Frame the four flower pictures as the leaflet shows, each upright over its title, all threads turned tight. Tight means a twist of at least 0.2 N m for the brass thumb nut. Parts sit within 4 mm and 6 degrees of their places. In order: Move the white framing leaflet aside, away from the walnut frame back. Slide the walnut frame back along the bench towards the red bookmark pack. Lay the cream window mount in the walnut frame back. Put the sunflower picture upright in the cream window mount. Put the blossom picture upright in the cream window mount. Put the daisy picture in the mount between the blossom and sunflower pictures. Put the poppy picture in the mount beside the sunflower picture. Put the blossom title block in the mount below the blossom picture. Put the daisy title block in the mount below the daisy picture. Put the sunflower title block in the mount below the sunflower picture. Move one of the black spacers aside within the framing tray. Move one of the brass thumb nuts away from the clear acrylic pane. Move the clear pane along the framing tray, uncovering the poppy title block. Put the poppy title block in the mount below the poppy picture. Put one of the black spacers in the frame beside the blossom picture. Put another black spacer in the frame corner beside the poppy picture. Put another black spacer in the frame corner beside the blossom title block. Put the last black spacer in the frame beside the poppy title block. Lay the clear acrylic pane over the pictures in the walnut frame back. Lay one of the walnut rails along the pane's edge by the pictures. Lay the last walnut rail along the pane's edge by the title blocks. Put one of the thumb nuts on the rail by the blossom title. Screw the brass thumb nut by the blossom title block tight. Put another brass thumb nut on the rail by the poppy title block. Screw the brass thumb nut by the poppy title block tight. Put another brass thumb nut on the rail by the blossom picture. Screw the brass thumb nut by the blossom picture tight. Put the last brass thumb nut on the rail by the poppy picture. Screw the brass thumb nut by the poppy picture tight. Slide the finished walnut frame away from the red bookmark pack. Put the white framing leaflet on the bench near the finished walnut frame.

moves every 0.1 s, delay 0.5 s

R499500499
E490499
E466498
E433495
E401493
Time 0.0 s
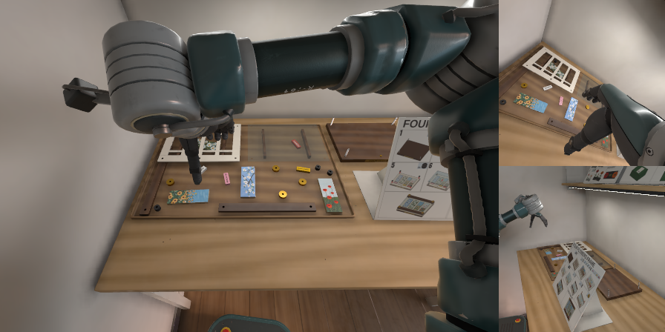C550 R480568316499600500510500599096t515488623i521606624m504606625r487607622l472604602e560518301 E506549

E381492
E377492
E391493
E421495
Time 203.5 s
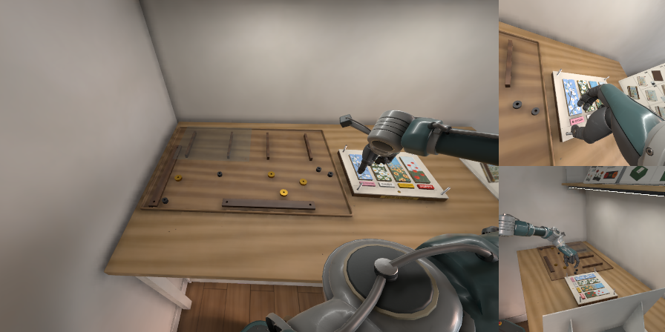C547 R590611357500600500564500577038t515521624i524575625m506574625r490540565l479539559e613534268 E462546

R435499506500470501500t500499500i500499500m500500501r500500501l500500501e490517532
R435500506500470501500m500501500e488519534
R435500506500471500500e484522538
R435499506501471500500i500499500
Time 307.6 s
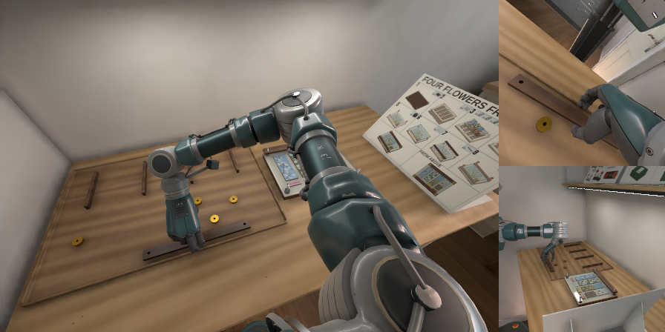C547 R465631308500600500531500405039t515520624i523574625m507574625r490540566l478539559e529557338 E462546

Rt500503500m500504501
Rt500499500i500496500
Ri500496500
Rt500503500i499500500m500502502
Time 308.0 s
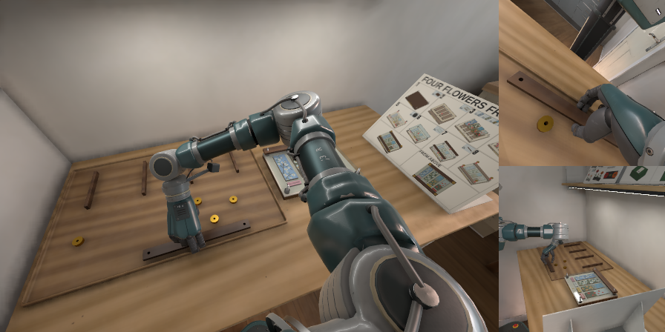C547 R465633308500600500531500405032t515522624i523570625m507569624r490540566l478539559e529558339 E462546

Rt501509498i499500499m500500501r500500498l501500499
R501501498t501513497i499498499m500498500r500500497l501500497
Ri500495499m500498500r500500497
Rr500500497l501500497
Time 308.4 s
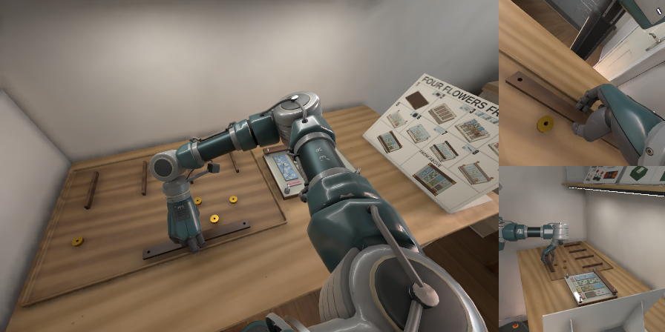C547 R465633308500600500531500405026t515525624i524566625m506566623r490540566l478539559e529558338 E462546

Rr500500497
Rr500500497l501501498
R500500498r500500497l500500498
R500492498e501492501
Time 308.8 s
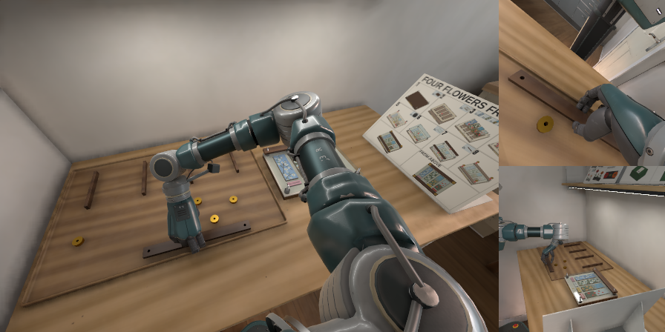C547 R465633308500600500531500405024t515527624i523567625m506566624r490540564l479539557e529558338 E462546

R501482498m500497500r500501497l500500498
R501472499500501500500
R504467501500503500500
R513468505500512500500t500509498m499496498r500501499l500501499
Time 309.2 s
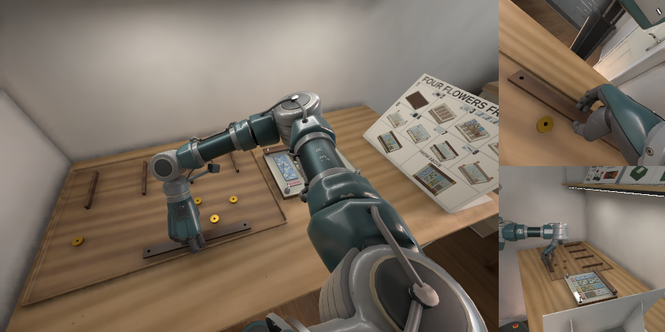C547 R465633308500600500531500405024t515527624i524566625m506566624r490540560l479540554e529558338 E462546

R524469510500522500500e548485497
R534474515500531500500e565487491
R540481518500536500500t501509498r499501499l500501499
R542488519500539500500
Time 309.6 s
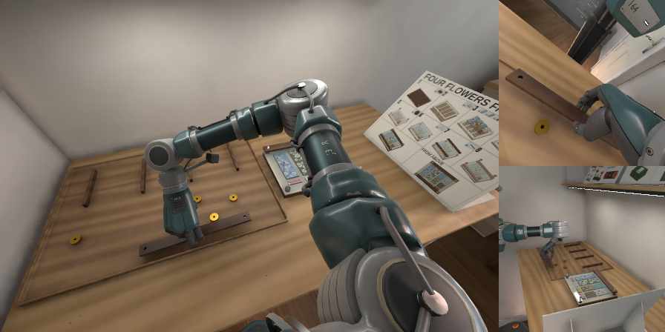C547 R466622308500600500530500405024t515527624i524566625m507567625r490541557l479540552e530552339 E462546

R542491519500539500500
R542496519500539500500
R542499519500539499500
R542500519500539499500
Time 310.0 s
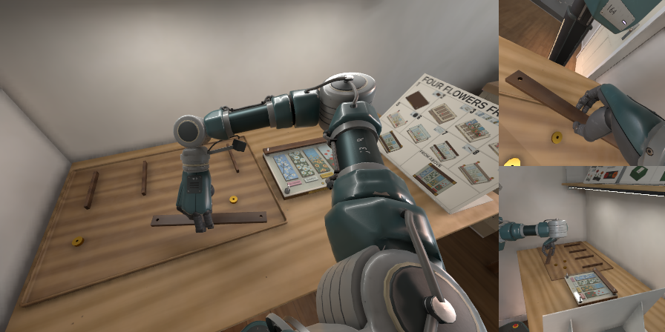C547 R477612313500600500495500400024t515527624i524566625m506566624r490541557l478541551e549547337 E462546

R541500519500539500500
R542499519501538500500
R542499519501538499500
R542500519500539499500e529512448
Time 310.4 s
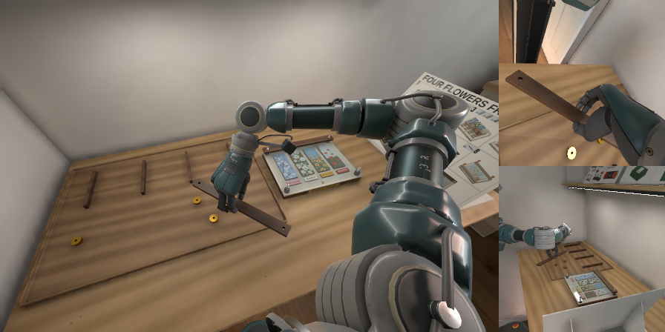C547 R496609322499600500440500420024t515527624i524566625m506566624r490542556l478542551e581550324 E462546

R542500520500539500500e524512449
R542499520501539500500e518509453
R542500520501539499500e514507457
R542500520501539499500e510504462
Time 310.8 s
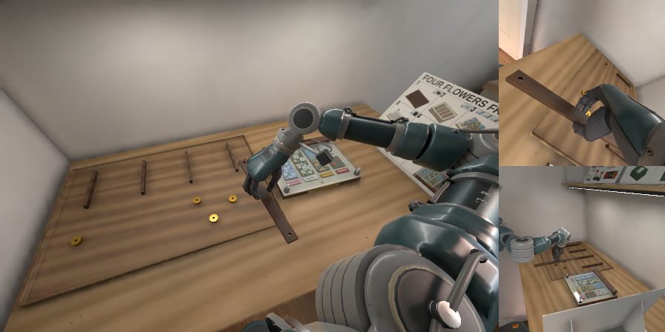C547 R514609331500600500406500466024t515527624i524566625m506566624r490542556l478542551e602556302 E462546

R542501520500539499500e508500467
R542503520500539499500e505498474
R541505520501538499500e504498478
R538507519501536499500e502498486
